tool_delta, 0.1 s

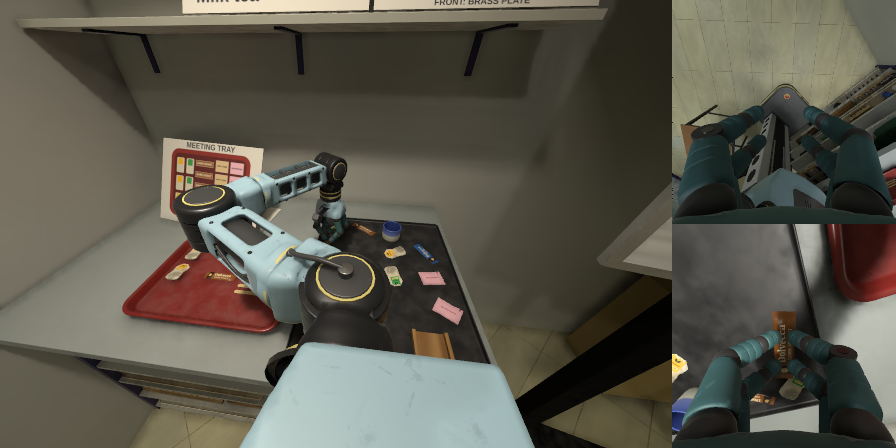R -15 451 546, 0 100 0, -90 0 43, 5, tips 19 -10 130, 19 11 130, -19 11 130, -19 -10 130. L -247 240 -348, 0 100 -1, -63 0 78, 40, tips 19 28 131, 19 -28 131, -19 -28 131, -19 28 131. Base. Head -83 37. Camera 1310, 0 60 80, 100 0 0

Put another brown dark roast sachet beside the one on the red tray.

R528535500500499486495t500505498i500492497m500492497r500508497 L500500500500500500501t500500500i500500501m500500501r500500501 B500500500
